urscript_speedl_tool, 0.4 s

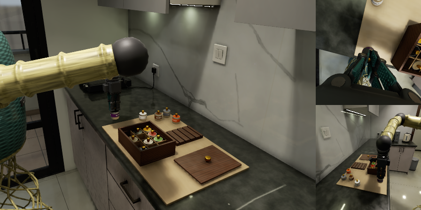R -208 521 1177, 1 100 1, 52 0 -85, 8. Base. Camera 656, 1 39 92, 100 -3 0

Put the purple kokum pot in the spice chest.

speedl(in_tool([0.000, 0.195, -0.062, 0.00, -0.01, 0.00]), a=5)
rq_move(255)
set_base([0.000, 0.000, 0.000])
